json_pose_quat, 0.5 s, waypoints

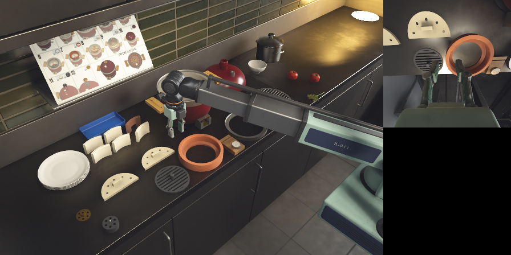R 733 346 160, 0 -1 -100, 0 -100 1, 38. Base. Camera -44 955 1028, 56 -50 -65, -67 -75 0
{"arm": {"position": [0.733, 0.346, 0.160], "rotation": [0.003, 1.000, -0.002, -0.002], "gripper": 0.038}, "base": [0.000, 0.000, 0.000]}

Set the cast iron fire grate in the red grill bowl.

{"arm": {"position": [0.653, 0.437, 0.060], "rotation": [-0.001, 1.000, -0.002, 0.001]}}
